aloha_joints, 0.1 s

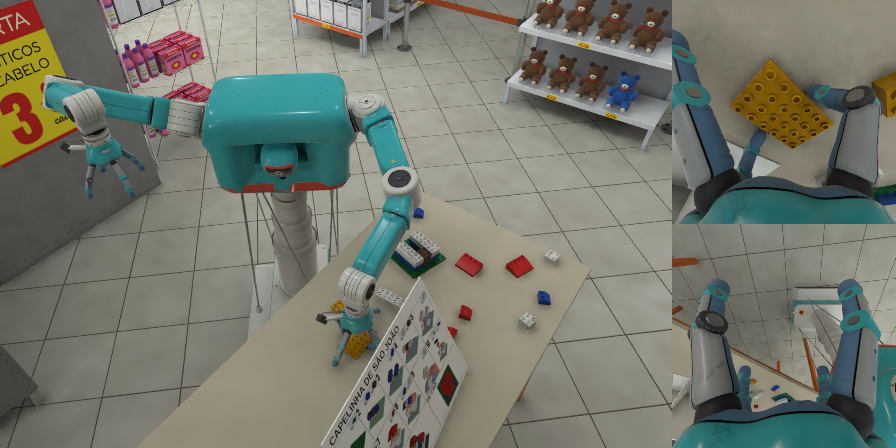R joints 127 102 -92 117 122 -105 -93, 327 -394 325, 0 0 -100, -70 71 1, 126, tips 0 -73 123, 72 0 123, 0 72 123, -72 0 123. L joints 85 32 -85 49 -84 76 -94, 617 206 10, 1 0 -100, -61 -80 -1, 66, tips 0 40 120, 97 0 108, 0 -40 121, -96 0 109. Torso joints 346. Base. Camera 1345 169 1137, -71 -1 -70, 2 100 -3
[1.482, 0.556, -1.490, 0.849, -1.468, 1.330, -1.645, 0.53, 0.000, 0.040, 0.120, 0.097, 0.000, 0.108, 0.000, -0.040, 0.121, -0.096, 0.000, 0.109, 2.211, 1.788, -1.606, 2.039, 2.129, -1.831, -1.622, 1.00, 0.000, -0.073, 0.123, 0.072, 0.000, 0.123, 0.000, 0.072, 0.123, -0.072, 0.000, 0.123, 0.346, 0.000, 0.000, 0.000]

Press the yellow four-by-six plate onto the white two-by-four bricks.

[1.480, 0.555, -1.490, 0.845, -1.470, 1.328, -1.647, 0.46, 0.000, 0.035, 0.115, 0.097, 0.000, 0.109, 0.000, -0.035, 0.116, -0.096, 0.000, 0.109, 2.211, 1.787, -1.606, 2.038, 2.129, -1.830, -1.622, 1.00, 0.000, -0.073, 0.123, 0.072, 0.000, 0.123, 0.000, 0.072, 0.123, -0.072, 0.000, 0.123, 0.346, 0.000, 0.000, 0.000]
